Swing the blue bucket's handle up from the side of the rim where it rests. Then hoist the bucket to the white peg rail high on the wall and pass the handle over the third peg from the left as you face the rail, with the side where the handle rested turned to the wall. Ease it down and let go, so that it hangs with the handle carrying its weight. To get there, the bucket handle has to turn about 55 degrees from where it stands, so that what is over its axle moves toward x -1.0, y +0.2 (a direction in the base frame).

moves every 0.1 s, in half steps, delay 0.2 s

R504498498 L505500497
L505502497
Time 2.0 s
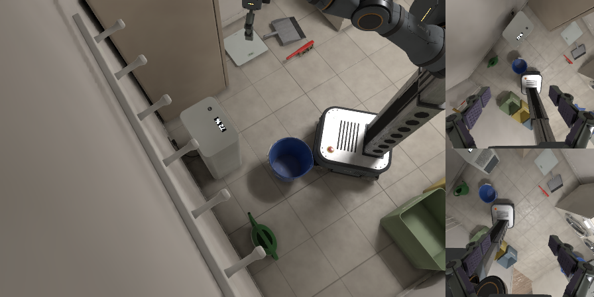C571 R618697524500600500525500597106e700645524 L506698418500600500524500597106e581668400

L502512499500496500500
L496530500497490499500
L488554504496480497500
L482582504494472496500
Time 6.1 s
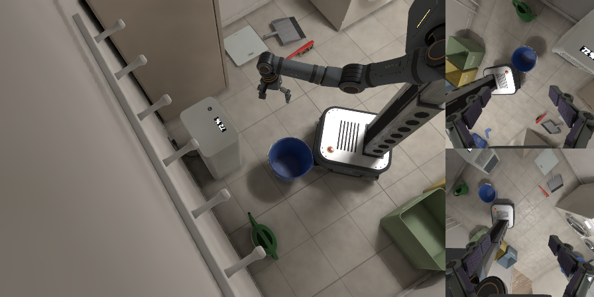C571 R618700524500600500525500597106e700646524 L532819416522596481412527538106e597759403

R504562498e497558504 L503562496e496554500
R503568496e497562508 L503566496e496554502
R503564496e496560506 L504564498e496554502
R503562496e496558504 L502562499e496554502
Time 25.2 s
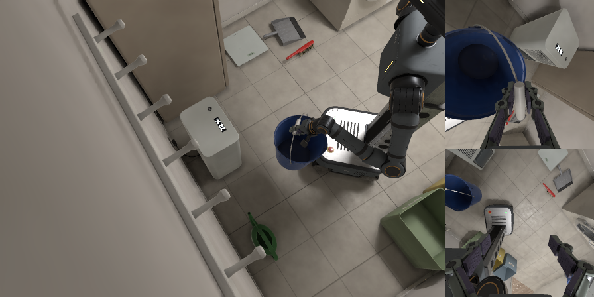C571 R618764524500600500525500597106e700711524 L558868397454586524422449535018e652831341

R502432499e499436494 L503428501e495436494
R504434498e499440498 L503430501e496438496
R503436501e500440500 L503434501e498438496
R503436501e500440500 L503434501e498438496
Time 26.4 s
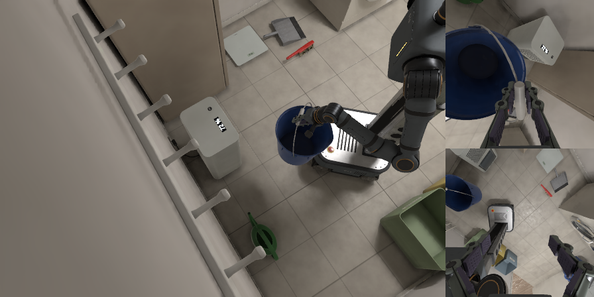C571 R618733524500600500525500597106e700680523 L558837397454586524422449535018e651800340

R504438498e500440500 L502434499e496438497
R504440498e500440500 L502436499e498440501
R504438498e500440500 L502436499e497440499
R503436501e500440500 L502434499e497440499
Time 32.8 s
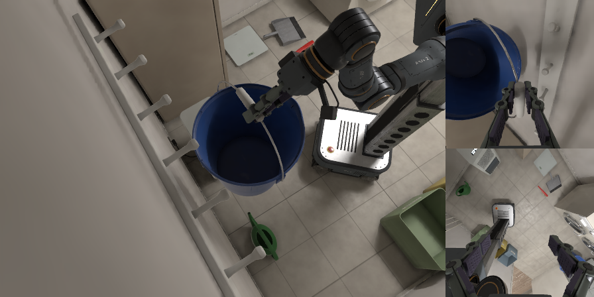C571 R618684524500600500525500597106e700632524 L504650320430566471443425466018e578685352

hold
hold
L509494505
L509492505501498502500
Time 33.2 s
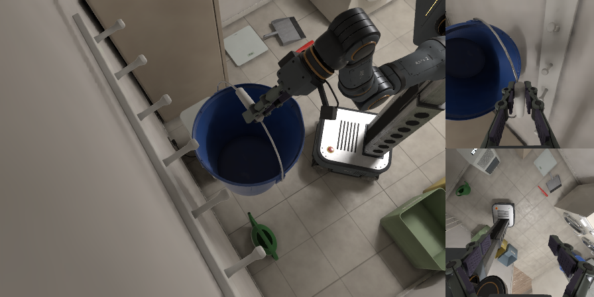C571 R618684524500600500525500597106e700632524 L504650320430566471443425466018e578685352

hold
hold
hold
hold
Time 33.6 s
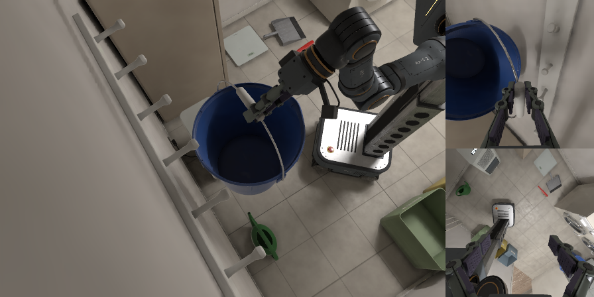C571 R618684524500600500525500597106e700632524 L504650321430566471444425465018e578685352

L499490498498504505500
L493482490497504508500
L481472480495504512500
L471464472494502514500
L456460461490500521500
L444460454488498526500
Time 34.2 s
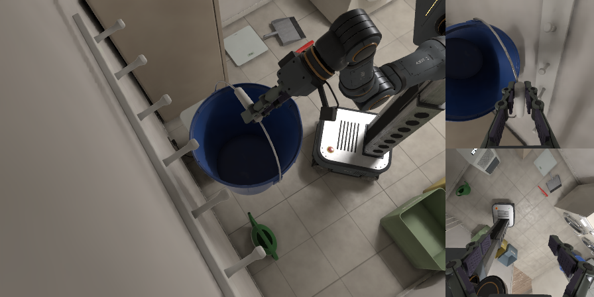C571 R618684524500600500525500597106e700632524 L503649319428564472445423467018e578684351

L435462450487498529500
L433468450487498529500
L435476454486498527500
L440486460488498526500
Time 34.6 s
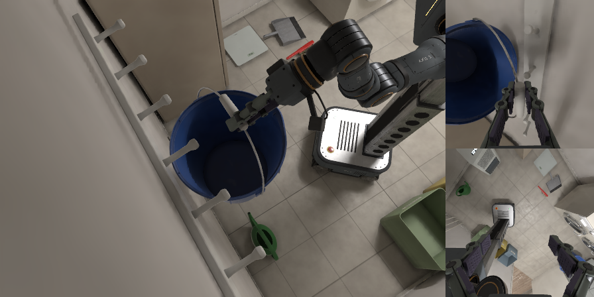C571 R618684524500600500525500597106e700632524 L494644312422554468454416471018e578680351

L447494466488498526500
L451500468489498523500
L455504473490498521500
L458506474491498518500
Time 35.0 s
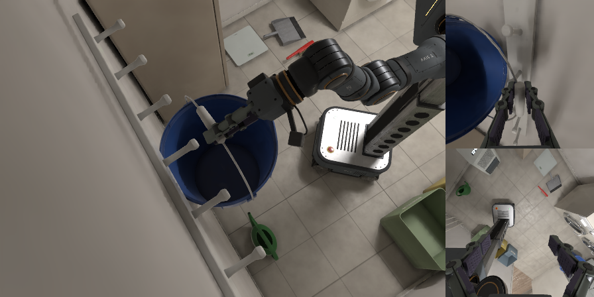C571 R618684524500600500525500597106e700632524 L483642305416541465466409477019e579679351

L464508477493498517500
L468508480492498515500
L471508483494498514500
L474510484
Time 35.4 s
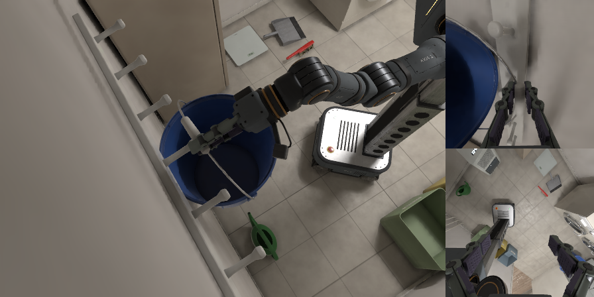C571 R618684524500600500525500597106e700632524 L476643300413532462474405481018e579680350

L479512488
L484512490
L488514495
L493514495
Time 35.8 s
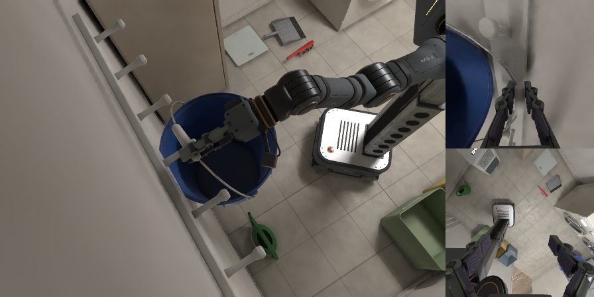C571 R618684524500600500525500597106e700632524 L471646298412528461478404483018e579679351

L496516496
L496516497
hold
L503504501
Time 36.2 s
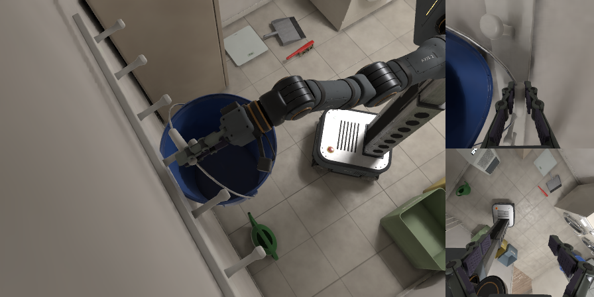C571 R618684524500600500525500597106e700632524 L470648297412527461478404483018e579679350

hold
hold
hold
hold
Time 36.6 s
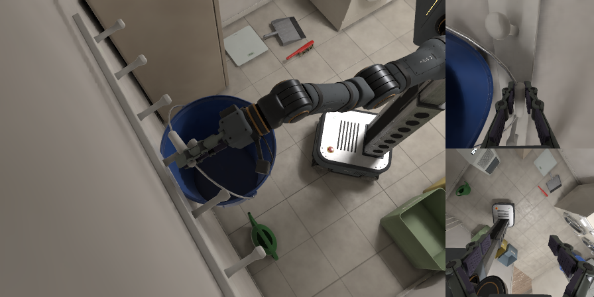C571 R618684524500600500525500597106e700632524 L469650296412527461478404483018e579681350

hold
hold
L503496501500500500522
hold
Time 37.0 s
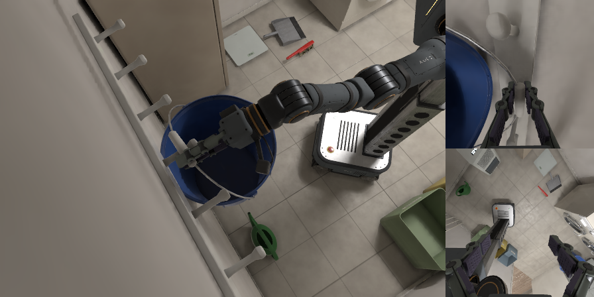C571 R618684524500600500525500597106e700632524 L469650296412527461478404483018e579681350

hold
hold
hold
hold
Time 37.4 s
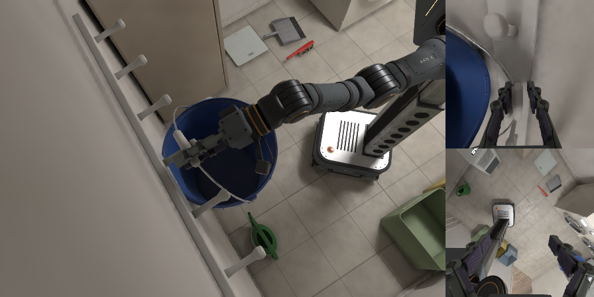C571 R618684524500600500525500597106e700632524 L469650296412527461478404483040e579680350

L509498505
L520494508
L531490514
L544484516
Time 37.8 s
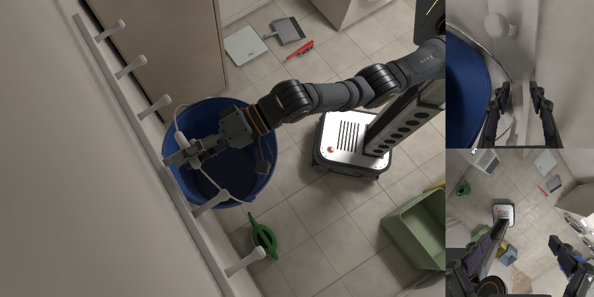C571 R618684524500600500525500597106e700632524 L469650297412527461478404483040e579681350

L551482522
L554482523
L557482525500500500512
L561480528
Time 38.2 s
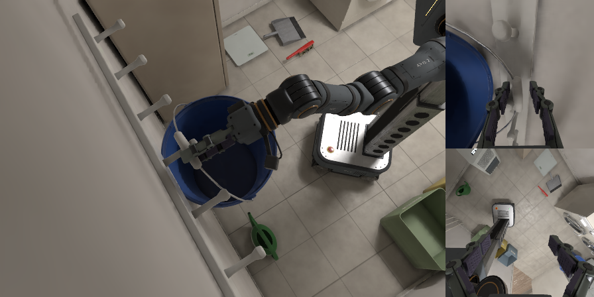C571 R618684524500600500525500597106e700632524 L475648299412527461478404483040e580688347

L570476534502500499528
L581470543
L587468546502502499531
L586468547
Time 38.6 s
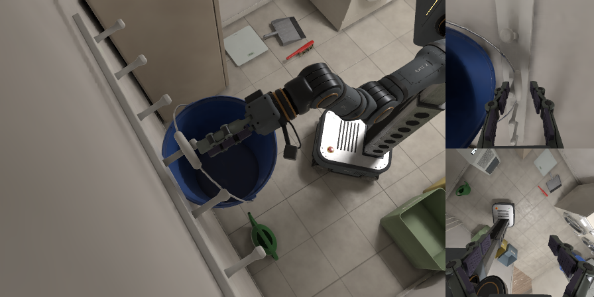C571 R618684524500600500525500597106e700632524 L483646302412527461478404483046e581693344

L573472540500502500510
L556478533
L537484522
L522492514
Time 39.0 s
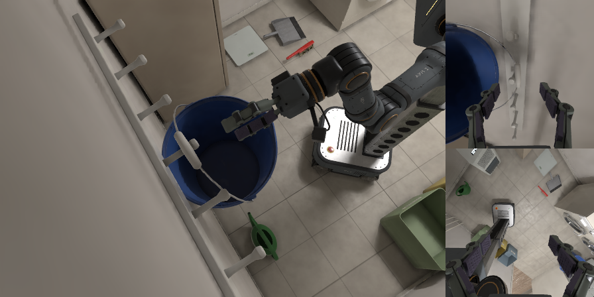C571 R618684524500600500525500597106e700632524 L497641310412526461479404483081e585697339

hold
hold
hold
hold
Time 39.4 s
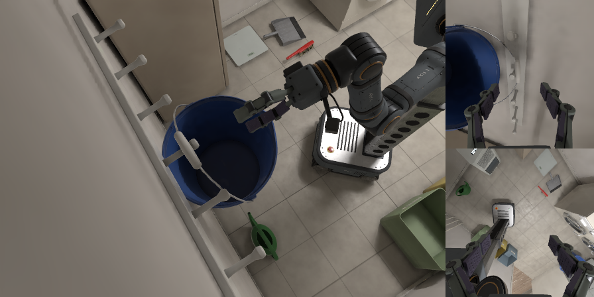C571 R618684524500600500525500597106e700632524 L500640312412527462478404483081e585697339

hold
hold
hold
hold
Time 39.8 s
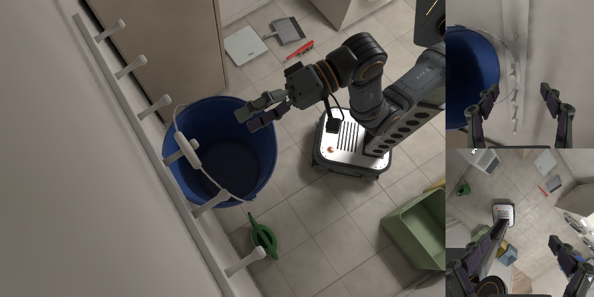C571 R618684524500600500525500597106e700632524 L500640312412527462478404483081e586697339

hold
hold
hold
hold
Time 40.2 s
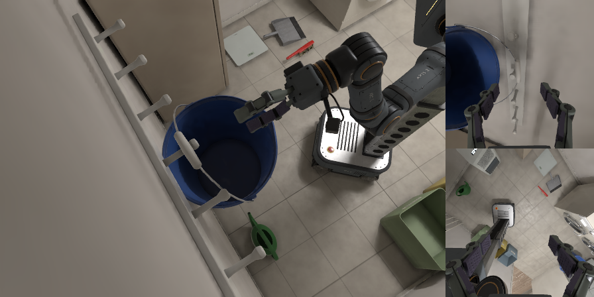C571 R618684524500600500525500597106e700632524 L500640312412527462478404483081e586697339

hold
hold
hold
hold
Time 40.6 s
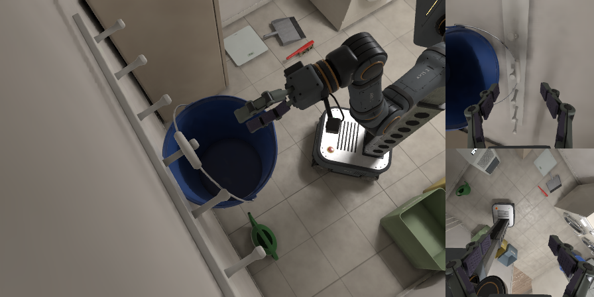C571 R618684524500600500525500597106e700632524 L500640312412527462478404483081e586697339

hold
hold
hold
hold
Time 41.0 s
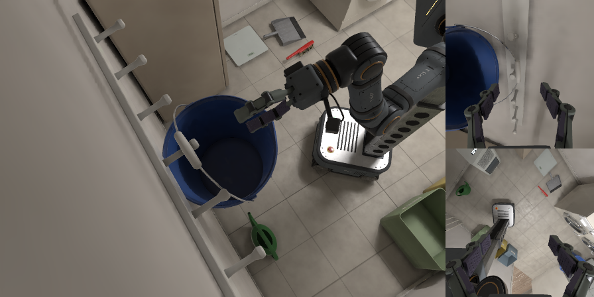C571 R618684524500600500525500597106e700632524 L500640312412527462478404483081e586697339

hold
hold
hold
hold
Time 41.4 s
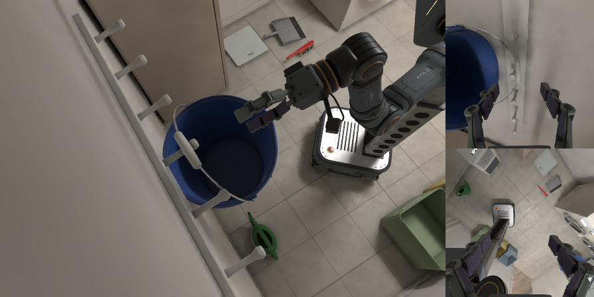C571 R618684524500600500525500597106e700632524 L500640312412527462478404483081e586697339

hold
hold
hold
hold
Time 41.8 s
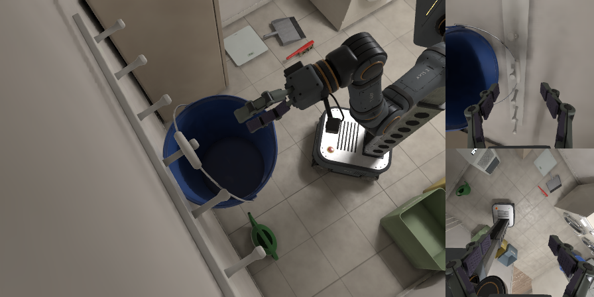C571 R618684524500600500525500597106e700632524 L500640312412527462478404483081e586697339

hold
hold
hold
hold
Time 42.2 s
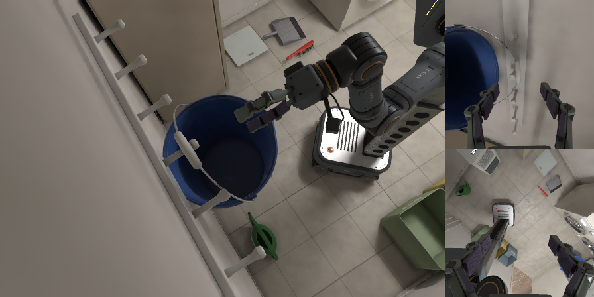C571 R618684524500600500525500597106e700632524 L500640312412527462478404483081e586697339

done
